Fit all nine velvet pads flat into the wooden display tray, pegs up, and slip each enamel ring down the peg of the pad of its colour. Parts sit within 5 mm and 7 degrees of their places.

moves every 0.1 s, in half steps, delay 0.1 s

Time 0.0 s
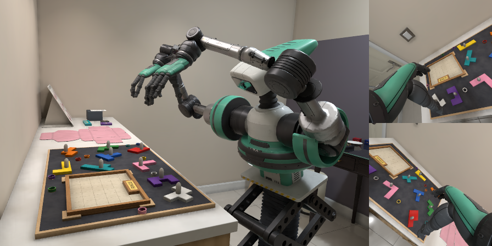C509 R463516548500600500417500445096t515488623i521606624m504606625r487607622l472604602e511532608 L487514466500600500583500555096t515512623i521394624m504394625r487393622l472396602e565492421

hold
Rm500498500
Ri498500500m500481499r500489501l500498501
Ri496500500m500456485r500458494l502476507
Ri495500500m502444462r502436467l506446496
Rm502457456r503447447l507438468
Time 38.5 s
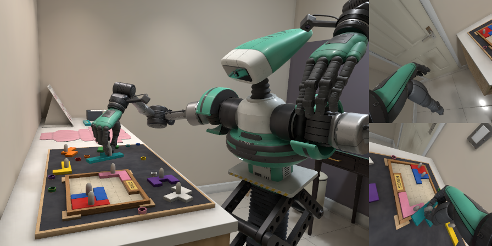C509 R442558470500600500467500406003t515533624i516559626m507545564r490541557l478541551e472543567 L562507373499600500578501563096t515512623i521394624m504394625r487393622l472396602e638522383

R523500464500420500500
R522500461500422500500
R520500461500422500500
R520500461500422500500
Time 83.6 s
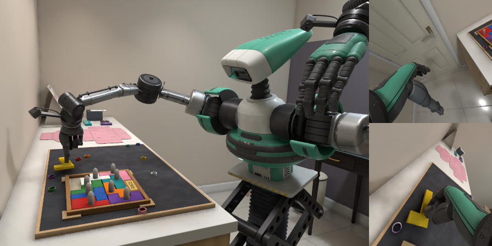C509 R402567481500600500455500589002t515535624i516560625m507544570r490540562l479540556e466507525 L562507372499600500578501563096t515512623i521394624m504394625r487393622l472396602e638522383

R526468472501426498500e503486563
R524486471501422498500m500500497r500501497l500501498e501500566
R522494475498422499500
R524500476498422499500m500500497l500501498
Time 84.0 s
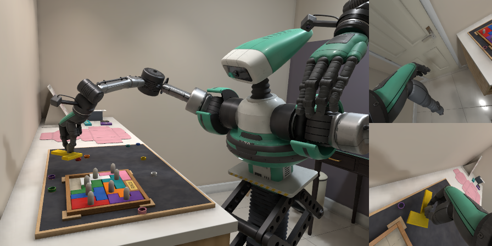C509 R407558475500600500416500555002t515535624i516560626m507544566r491540559l479540553e467502537 L562507372499600500578501563096t515512623i521394624m504394625r487393622l472396602e638522383

R522500475498422499500
R520498476500422500500m500501498r499501499l500501499
R519500478500422500500e507514549
R517500477498422499500e507514543
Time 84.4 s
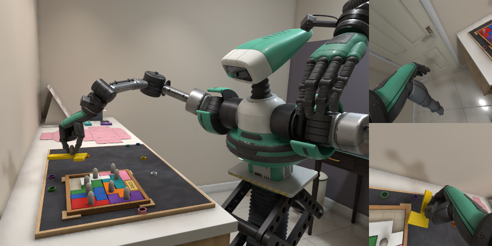C509 R412558470500600500400500502002t515535624i516560626m507545564r490541557l479541552e468505549 L562507373499600500578501563096t515512623i521394624m504394625r487393622l472396602e638522383

R517500477498424499500t502511497r500502499e505520537
R515500476498424499500e501524527
R511498474498422499500e500518515
R511500474498422499500e497514503
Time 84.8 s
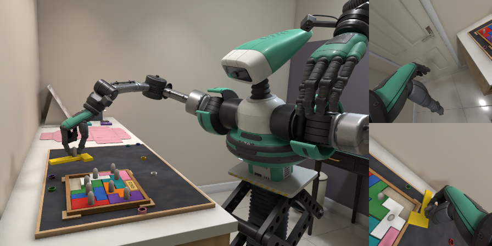C509 R416558465500600500414500449003t515535624i516560626m507545563r490543556l478541551e469509557 L562507373499600500578501563096t515512623i521394624m504394625r487393622l472396602e638522382

R511500474498422499500
R510500472498422499500
R509502469498422499500
R510504467500422500500
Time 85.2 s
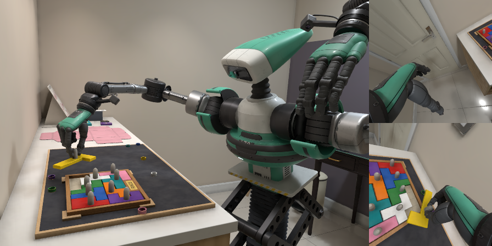C509 R418557459500600500455500411003t515535624i516560626m507545563r490543556l478541551e468512555 L562507373499600500578501563096t515512623i521394624m504394625r487393622l472396602e638522383

R511510465500422500500
R512526468498430499500
R510542472498440499500e488522438
R508542482500458500500
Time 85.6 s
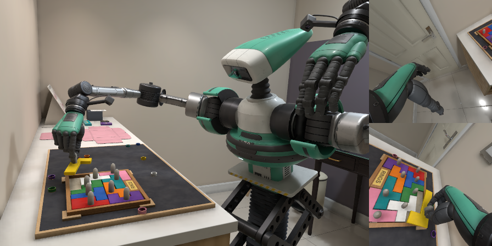C509 R420560452501600500507499400003t515535624i516560626m507545563r490543556l478541551e464517544 L562507373499600500578501563096t515512623i521394624m504394625r487393622l472396602e638522383

R505532489499476502500
R502516496
R500506500500498500500
hold
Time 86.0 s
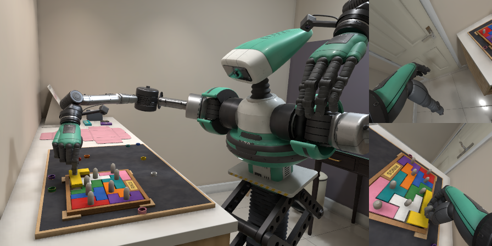C509 R421567449500600499528499404003t515535624i516560626m507545563r490543556l478541551e463520537 L562507372499600500578501563096t515512623i521394624m504394625r487393622l472396602e638522383

hold
R499502502498504499500
R498504504495508498500
R500508504
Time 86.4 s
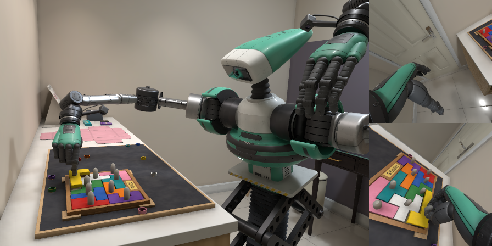C509 R421567449501600499527499404003t515535624i516560626m507545563r490543556l478541551e463520537 L562507372499600500578501563096t515512623i521394624m504394625r487393622l472396602e638522383

R501512503
R500514500
R501514498
R500510500
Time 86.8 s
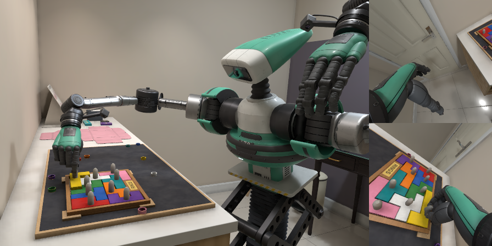C509 R421570450502600497524496403003t515535624i516560626m507545563r490543556l478541551e463522539 L562507373499600500578501563096t515512623i521394624m504394625r487393622l472396602e638522383

R500508500
R499506502
R500504500
hold
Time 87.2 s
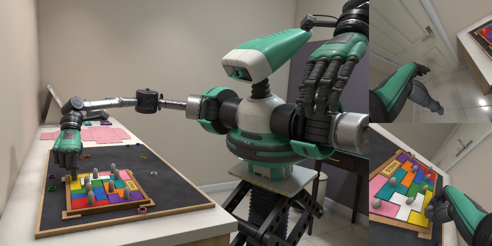C509 R421571449502600497524496403003t515535624i516560626m507545563r490543556l478541551e463523539 L562507373499600500578501563096t515512623i521394624m504394625r487393622l472396602e638522383

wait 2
Rt501505498i500494498
R502502501t500499500i500499500
R502500501i500501500
Rt500499500i500502500
R499498502t500498500i500502500
R500494500t500497500i500503500
R500482500t500495500i500505500m500498503r500498503l500499502
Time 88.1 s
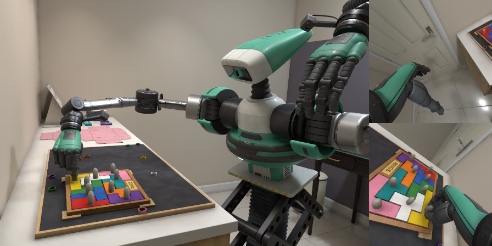C509 R421572450502600497524496403006t515533624i516562626m507545563r490543556l478541551e463523539 L562507373499600500578501563096t515512623i521394624m504394625r487393622l472396602e638522383

R500468500i499503500m500499503r500497504l501497503
R500448500t500497500m500498507r500498506l500498505
R500434500m499499507e502472495
R500438500m499500505r500500503l500500503e504470495
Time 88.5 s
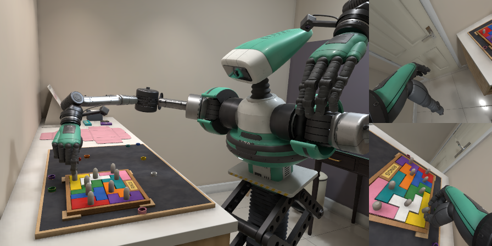C509 R421566450502600497524496403012t515528624i515566626m507544566r490540560l479539554e463521539 L562507373499600500578501563096t515512623i521394624m504394625r487393622l472396602e638522383

R500458500m499501504r500500502
R500478500m500500502r500500502l501500502
Rm500500502r500500502
Rm500500502r500500502l501500502
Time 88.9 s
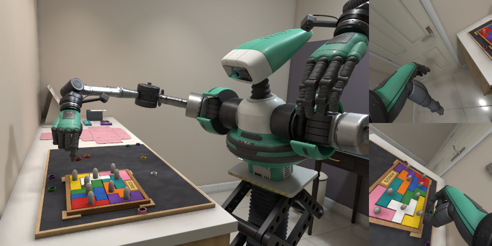C509 R421556450502600497524496403012t515528624i515567626m506543572r490541563l478539558e464516538 L562507373499600500578501563096t515512623i521394624m504394625r487393622l472396602e638522382

Rr500500502
Rl500500501
Rt500495501i500506501
Rt499484502i499518502
Rt500470501i500531500
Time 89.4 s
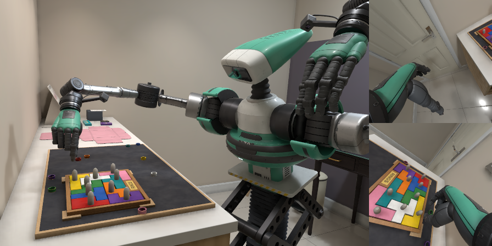C509 R421556450502600497524496403016t515526625i515569626m506543574r490541566l479539560e464516538 L562507373499600500578501563096t515512623i521394624m504394625r487393622l472396602e638522382

Rt500466498i500532497
Rt501474497i501522496
hold
hold
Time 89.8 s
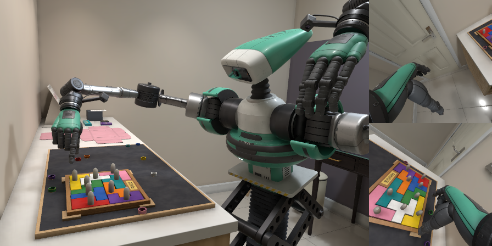C509 R421556450502600497524496403069t515490624i515604624m506543574r490541566l479539560e464516538 L562507373499600500578501563096t515512623i521394624m504394625r487393622l472396602e638522382

hold
R499502513t500506502i500497501
R495504531t500512502i500492502
R487508558500498500500t500515501i500489502
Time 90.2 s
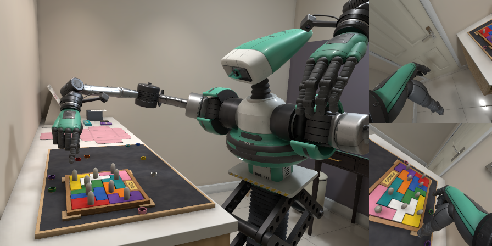C509 R421556451502600497524497403068t515490624i515604624m506543574r490541566l479539560e464517538 L562507372499600500578501563096t515512623i521394624m504394625r487393622l472396602e638522382

R480512583t500511499i500488500
R479514602502498501500t500508495i500489495
R476514612502496501500t500508489i500490490e515506566
R475514614502496501500t500511484i500489483
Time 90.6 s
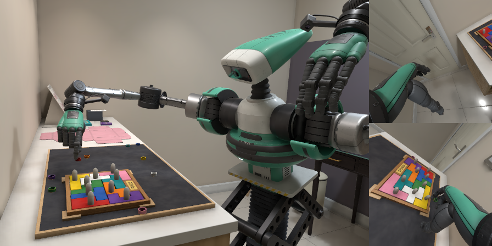C509 R417559469501600497526497403044t515506622i515588623m506543574r490541566l479539560e465519549 L562507373499600500578501563096t515512623i521394624m504394625r487393622l472396602e638522382

R475512614502496501500t501509486i501490486
R475514614503496499500t501511492i501490492
R475514614503496499500t500501498i500501501
R475518614503496499500t500505499i501497499m500500498r500500498l500500498
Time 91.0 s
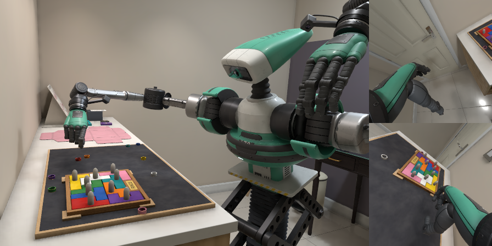C509 R411562493501600498529498404025t516519607i516575608m506543574r490541566l479539560e468521561 L562507373499600500578501563096t515512623i521394624m504394625r487393622l472396602e638522383

R475522609502496501500t500503499i500496499m500501500r500499500l501500500
R478538599502496501500i500498498
R482554584t500503500i500497500m500500501r500500501l500500501
R487552558502498501500t500500499i500498499
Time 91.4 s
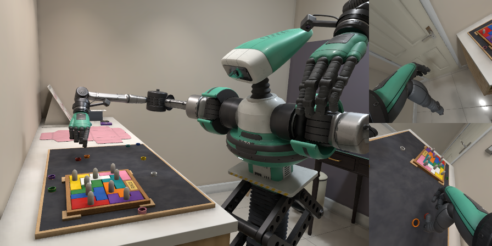C509 R406568514500600498531498405022t516522606i517573608m506544574r490540566l479539559e471524568 L562507373499600500578501563096t515512623i521394624m504394625r487393622l472396602e638522383

R493538534t500499500i500498500
R499518513i500498500
Rt500502500i500496500m500500499r500500499l500500499
Rt500501500i500499500m501500500r499500500l501500500
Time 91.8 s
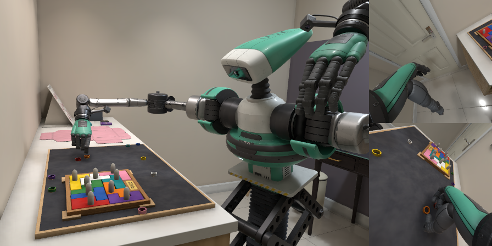C509 R405575521500600499532499405021t516521606i517570608m506544574r490540566l478539560e472527570 L562507373499600500578501563096t515512623i521394624m504394625r487393622l472396602e638522383

Rt501502500i500501500m501500500
Rm500500501r500500501
hold
R500502500m499500500e500492500
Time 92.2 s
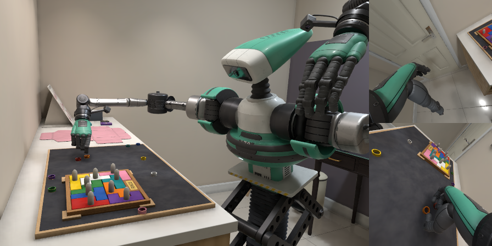C509 R405575521500600499532499405018t517523606i517570608m507543574r490540566l479539560e472527570 L562507373499600500578501563096t515512623i521394624m504394625r487393622l472396602e638522383

R500508500
R500516500
R500524500
R499524502t500505500i500495500
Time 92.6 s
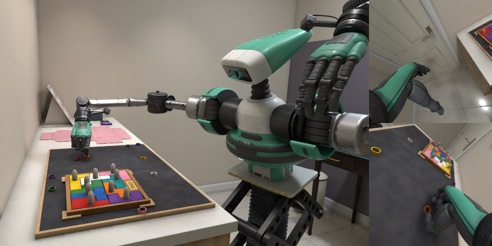C509 R405578520500600499532499405018t517524606i517571608m506543574r490540566l479539560e472526570 L562507372499600500578501563096t515512623i521394624m504394625r487393622l472396602e638522382

R499518502
R500512500
Ri500495500
Rt500501500i500495500
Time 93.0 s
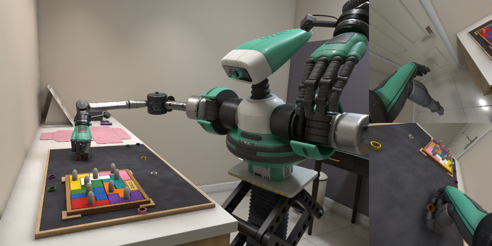C509 R405581520500600499532499405011t517528606i517566608m506543574r490540566l479539560e471527569 L562507373499600500578501563096t515512623i521394624m504394625r487393622l472396602e638522382

Rt500501500
Rt500503500i500495500
Rt500500499i500499499
Rt501502498i501497498m500500498r500500498l500501498
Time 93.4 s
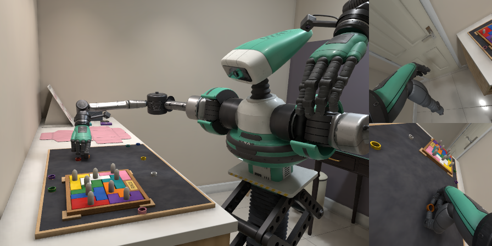C509 R405581520500600499532499405008t517529607i518562608m506543574r490540566l479539560e471527569 L562507373499600500578501563096t515512623i521394624m504394625r487393622l472396602e638522382

R504492495i501497498m500500497r500500497l500500497
R509478484t501504499i501496499m500500497
R517456466m500500497r500500497l501500497
R527436449i500496499m500500497r500500497
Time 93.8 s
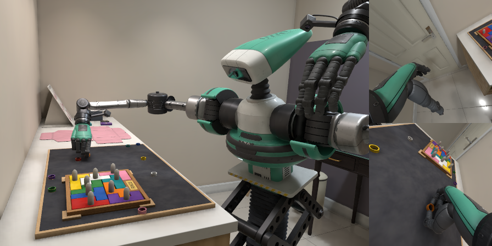C509 R406578518500600499532499405008t518530606i518562608m506543571r490540563l479539557e472527570 L562507373499600500578501563096t515512623i521394624m504394625r487393622l472396602e638522382

R538434429m500500497l501501498
R545448415m500500497r500500497l500500498
R548470407
R552488403i501495498m500500497r500501498l500501498e494488489
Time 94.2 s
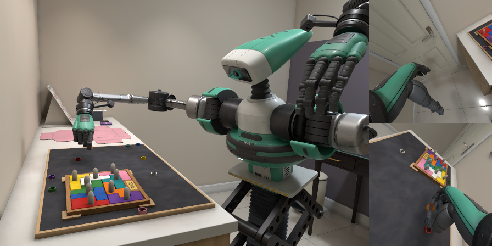C509 R414567503500600499532500405007t518531606i518562608m506543567r490540560l479540554e472524571 L562507373499600500578501563096t515512623i521394624m504394625r487393622l472396602e638522382

R553498401
R553498401
R553500401t499502499m500501499r499501499l500501499
R553500401
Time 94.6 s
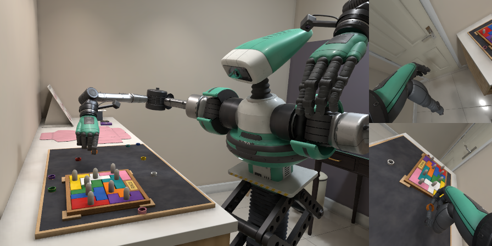C509 R425566483500600500532500405007t518531606i518562608m506543565r490541559l479541553e470523567 L562507373499600500578501563096t515512623i521394624m504394625r487393622l472396602e638522383

R553500401e485488460
R552498403e484484453
R553498401e484482447
R553500401
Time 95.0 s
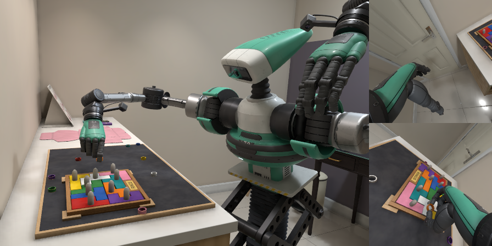C509 R436566462500600500532500405008t517531607i518562608m506544564r490542558l478541552e467520558 L562507373499600500578501563096t515512623i521394624m504394625r487393622l472396602e638522383

R553498401
R552500403
R549500410
R542502420e495488437
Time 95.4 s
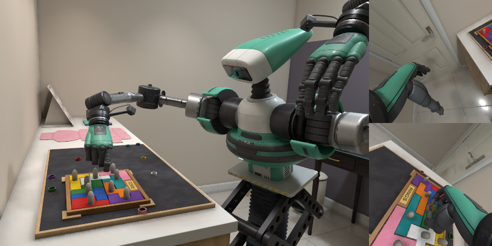C509 R447566442500600500532500405008t517531607i518562608m506544564r490542558l478541552e464518545 L562507373499600500578501563096t515512623i521394624m504394625r487393622l472396602e638522383

R531506440
R520508465
R509508484
hold
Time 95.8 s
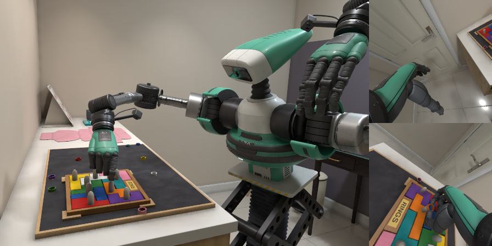C509 R453567431500600500532500405008t517531607i518562608m506544564r490542558l478541552e463517534 L562507372499600500578501563096t515512623i521394624m504394625r487393622l472396602e638522383

R500502500
hold
hold
R499500502
R499504502
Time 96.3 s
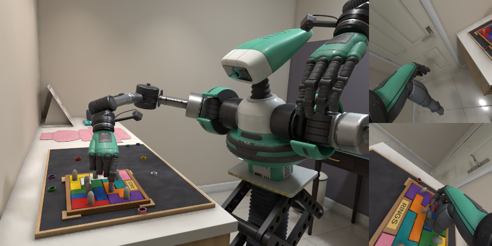C509 R453568430500600500532500405008t517531607i518562608m506544564r490542558l478541552e463517534 L562507373499600500578501563096t515512623i521394624m504394625r487393622l472396602e638522383

R499514502
R500522500
R500526500
R502526501
